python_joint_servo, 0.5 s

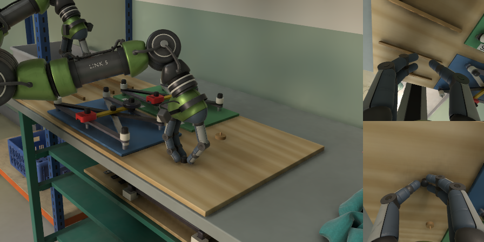R joints 29 -3 107 -30 -78 -131, 409 -467 29, -1 0 -100, -19 98 0, 12, tips 0 -15 145, 12 14 147, -12 14 147. L joints -6 3 114 37 -98 123, 476 111 106, -1 0 -100, 26 -97 0, 21, tips 0 20 145, 12 -19 146, -12 -18 146. Torso joints 681. Base. Camera -161 -1029 429, 65 66 -37, 72 -69 4
right.servo_j([0.510, -0.049, 1.864, -0.531, -1.355, -2.278])
right.gripper.move(0.012)
right.move_thumb(0.000, -0.015, 0.145)
right.move_index(0.012, 0.014, 0.147)
right.move_middle(-0.012, 0.014, 0.147)
left.servo_j([-0.111, 0.051, 1.986, 0.649, -1.711, 2.147])
left.gripper.move(0.021)
left.move_thumb(0.000, 0.020, 0.145)
left.move_index(0.012, -0.019, 0.146)
left.move_middle(-0.012, -0.018, 0.146)
torso.move(0.681)
base.move(0.000, 0.000, 0.000)

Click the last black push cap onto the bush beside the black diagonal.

right.servo_j([0.510, -0.049, 1.862, -0.532, -1.352, -2.277])
right.gripper.move(0.000)
right.move_thumb(0.000, -0.002, 0.140)
right.move_index(0.012, 0.003, 0.143)
right.move_middle(-0.012, 0.003, 0.143)
left.move_thumb(0.000, 0.019, 0.145)
left.move_index(0.012, -0.018, 0.146)
